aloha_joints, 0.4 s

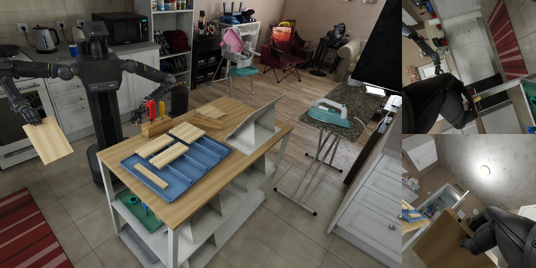R joints 15 104 -39 116 90 29 3, 519 -379 967, 77 28 -57, 54 19 82, 9, tips 14 25 104, 18 47 106, 4 46 104, -11 44 101, -22 44 91. L joints 14 67 -48 130 56 -10 -74, 426 123 786, 86 -26 -45, 26 96 -8, 0, tips 15 -29 90, 16 -45 92, 6 -37 57, -8 -34 50, -18 -34 46. Torso joints 598. Base. Camera 1755 -188 1646, -70 44 -57, 49 87 7
[0.246, 1.168, -0.836, 2.270, 0.974, -0.176, -1.291, 0.00, 0.015, -0.029, 0.090, 0.016, -0.045, 0.092, 0.006, -0.037, 0.057, -0.008, -0.034, 0.050, -0.018, -0.034, 0.046, 0.258, 1.822, -0.676, 2.019, 1.576, 0.511, 0.049, 0.11, 0.014, 0.025, 0.104, 0.018, 0.047, 0.106, 0.004, 0.046, 0.104, -0.011, 0.044, 0.101, -0.022, 0.044, 0.091, 0.598, 0.000, 0.000, 0.000]

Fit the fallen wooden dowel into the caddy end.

[0.246, 1.168, -0.838, 2.269, 0.970, -0.175, -1.289, 0.00, 0.015, -0.032, 0.089, 0.016, -0.042, 0.090, 0.006, -0.037, 0.057, -0.008, -0.034, 0.050, -0.018, -0.034, 0.045, 0.265, 1.823, -0.686, 2.022, 1.576, 0.520, 0.047, 0.00, 0.015, 0.067, 0.079, 0.015, 0.019, 0.089, 0.004, 0.036, 0.098, -0.010, 0.039, 0.099, -0.022, 0.042, 0.090, 0.639, 0.000, 0.000, 0.000]
